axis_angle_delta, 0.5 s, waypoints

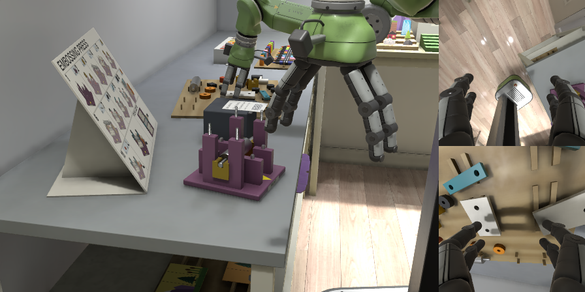R 438 -380 851, 19 -22 -96, 27 95 -17, 103, tips 18 -59 147, 18 60 146, -18 59 147, -18 -59 147. L 383 457 1019, 0 0 -100, 72 -70 0, 126, tips 18 74 147, 18 -74 147, -18 -74 147, -18 74 147. Base. Camera 548 1036 1229, -5 -93 -36, -100 5 0

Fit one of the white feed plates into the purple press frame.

right position: -1.8 -2.2 0.0; rotation: -0.95 0.32 0.05 0.2; gripper: 10.1; thumb: 0.0 0.0 0.0; index: 0.0 -0.2 0.1; middle: 0.0 0.0 0.0; ring: 0.0 -0.1 0.0
left position: 0.0 0.0 0.0
base: 0.0 0.0 0.0
